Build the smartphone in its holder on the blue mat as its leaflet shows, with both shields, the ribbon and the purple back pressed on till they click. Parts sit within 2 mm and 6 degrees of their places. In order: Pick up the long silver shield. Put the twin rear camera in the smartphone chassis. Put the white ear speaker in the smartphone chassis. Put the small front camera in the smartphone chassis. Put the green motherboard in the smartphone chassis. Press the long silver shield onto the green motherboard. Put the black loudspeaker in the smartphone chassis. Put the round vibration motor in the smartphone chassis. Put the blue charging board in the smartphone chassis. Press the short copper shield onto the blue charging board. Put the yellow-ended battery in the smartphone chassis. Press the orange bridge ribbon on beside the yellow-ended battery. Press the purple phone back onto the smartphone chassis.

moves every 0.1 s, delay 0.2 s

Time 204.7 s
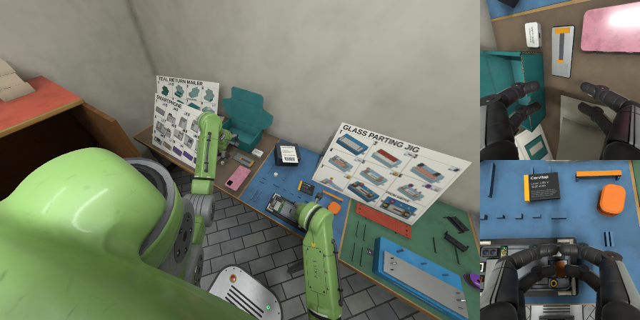C550 R570667318526588541584500446000t518491629i518507628m482512631r482487631e550632218 L488649397524590537451544424059t518537638i518463638m482462638r482538638e469622302

Ri500507502r500497500
Rm500503500
Ri500502500
hold
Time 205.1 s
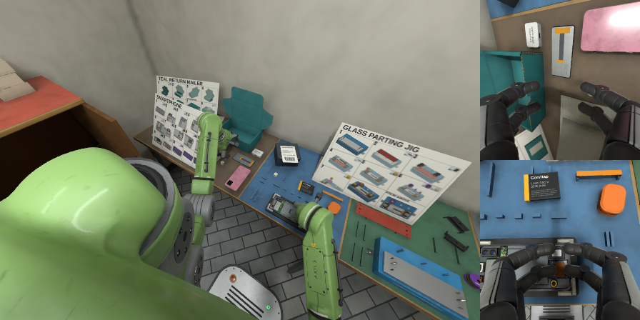C550 R570668318526588541584500446013t518485631i518514631m482515631r482485631e550632218 L488649397524590537451543424059t518537638i518463638m482462638r482538638e469622302

R500499498
R500496498
R499493497
R498492496
R497493495
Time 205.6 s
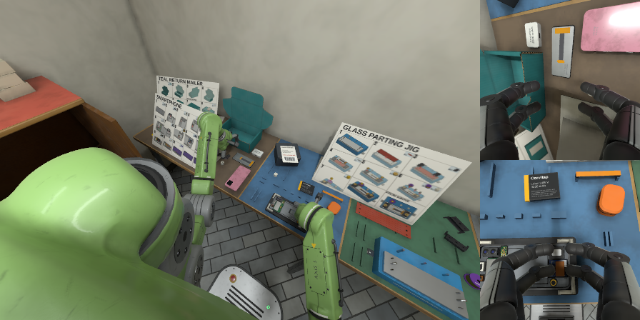C550 R570667318526588541584500446015t518484631i518515631m482516630r482484631e550632218 L488649397524590537451543424059t518537638i518463638m482462638r482538638e469622302

R498495496
hold
hold
hold
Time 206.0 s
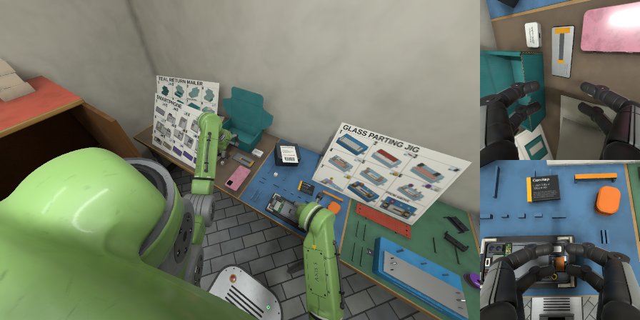C550 R569664317526588541584500446015t518484631i518515631m482516630r482484631e550631217 L488649397524590537452544424059t518537638i518463638m482462638r482538638e469622302

hold
R502504502t500505500i500495500m500495500r500505500
R504507504
R504507503t500502500i500498500m500498500r500502500
R502505500t500502498i500497498m500497498r500503498
R500504499t500501500i500499500m500499500r500501500
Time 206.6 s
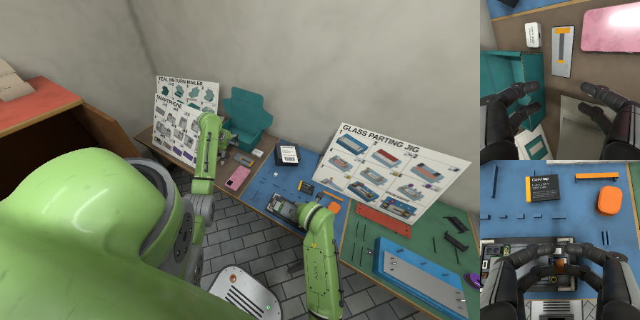C550 R570666318526588541584500446008t518488631i518512631m482513631r482487631e550632218 L488649397524590537452544424059t518537638i518463638m482462638r482538638e469622302

R500503498t500501499i500497499m500497499r500503499
R500503498t500502499i500495498m500495498r500505498
hold
R500502499t500500501i500501501m500499501r500499501
